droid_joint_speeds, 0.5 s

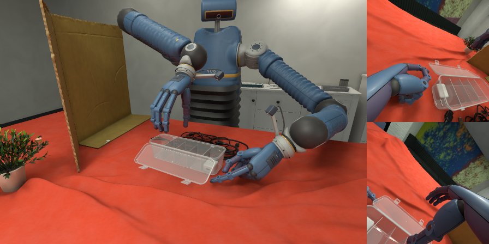R joints 113 6 -118 83 62 -64 96, 866 141 150, 21 -2 -98, 97 -11 21, 98, tips 15 -15 141, 23 98 142, 6 98 142, -10 99 137. L joints 50 47 -41 81 102 -59 39, 828 284 35, -22 -88 -42, -94 7 34, 0, tips 35 -90 107, 29 -118 142, 6 -31 68, -9 -28 62. Torso joints 381. Camera 1366 405 357, -85 -41 -33, -42 91 -3

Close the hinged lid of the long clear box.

[0.00, 0.00, 0.00, 0.00, 0.00, 0.00, 0.00, 0.16, 0.000, 0.000, 0.000, 0.000, 0.000, 0.000, 0.000, 0.000, 0.000, 0.000, 0.000, 0.000, 0.10, -0.03, -0.05, 0.00, -0.03, -0.01, 0.09, 1.00, 0.000, 0.000, 0.000, 0.000, 0.000, 0.000, 0.000, 0.000, 0.000, 0.000, 0.000, 0.000, -0.001]
